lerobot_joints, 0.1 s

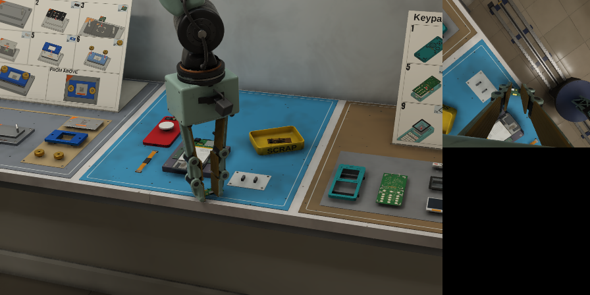R joints -28 46 109 0 25 73, 681 344 25, 0 0 -100, -70 -71 0, 27. Torso joints 144. Camera 1147 -842 796, -30 83 -47, 95 32 -4
{"j1.pos": -27.8, "j2.pos": 45.8, "j3.pos": 109.3, "j4.pos": 0.1, "j5.pos": 24.7, "j6.pos": 72.6, "grip.pos": 15, "t1.pos": 144.0}

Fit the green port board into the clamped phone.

{"j1.pos": -27.9, "j2.pos": 44.8, "j3.pos": 109.4, "j4.pos": 0.0, "j5.pos": 25.6, "j6.pos": 74.1, "grip.pos": 0, "t1.pos": 144.0}
